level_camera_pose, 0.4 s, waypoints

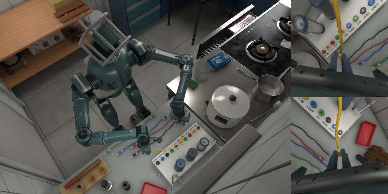R -43 1242 330, 10 97 -22, 12 -23 -96, 14. L 172 1241 502, 19 97 -14, -92 23 31, 14. Base. Camera 1424, -4 87 49, 100 5 0
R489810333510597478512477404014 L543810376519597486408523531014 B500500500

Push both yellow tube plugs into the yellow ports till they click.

R507814347542588477484482403000 L552813383514588455402518503000
